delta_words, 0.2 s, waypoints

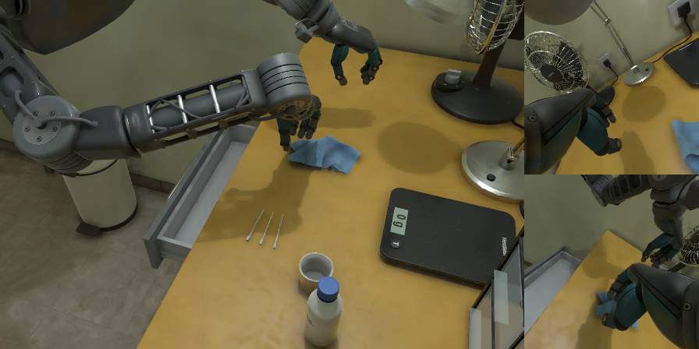R 56 590 686, -3 100 2, 43 -1 90, 30, tips 15 24 124, 21 70 125, 4 70 125, -13 70 122. L 191 540 816, 13 99 6, -99 13 -2, 30, tips 15 -24 124, 21 -69 125, 4 -69 125, -12 -70 122. Base. Camera 1561, 0 71 70, 100 0 0

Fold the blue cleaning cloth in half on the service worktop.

R right 1 down 9 away 18 ccw 9 tipright 1 open 1t500500500i500500500m500500500r500500500 L right 11 up 1 away 4 tipaway 1t500500500i500500500m500500499r500500500 B500500500
